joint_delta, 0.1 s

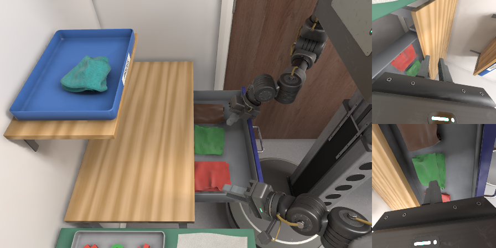R joints -7 9 -58 103 62 -63 -94, 332 -101 778, 45 0 -89, -89 0 -45, 0. L joints -17 47 -42 116 14 -15 -63, 376 235 877, 77 -44 -47, 40 -24 88, 22. Torso joints 880. Base. Camera 477 516 1557, 3 -61 -79, -100 -2 -2

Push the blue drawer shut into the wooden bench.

R477492464517585510441500 B500500500
